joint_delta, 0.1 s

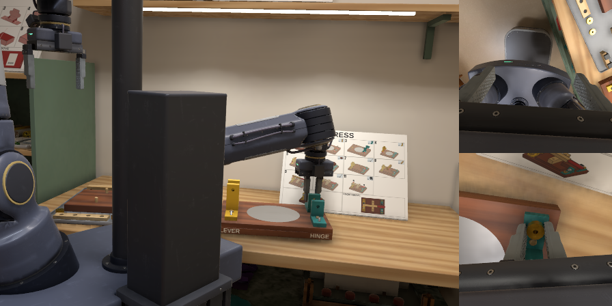R joints -43 -62 -87 70 -72 83 -24, -23 -729 70, 1 -1 -100, -65 -76 0, 24. L joints -60 23 -6 75 -9 98 55, 303 -53 404, 0 0 -100, 0 -100 0, 110. Torso joints 579. Base. Camera -648 466 436, 62 -76 -17, -77 -64 4

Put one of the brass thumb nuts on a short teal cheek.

R501515476501526481748476 L500500500499500500500500 B500500500
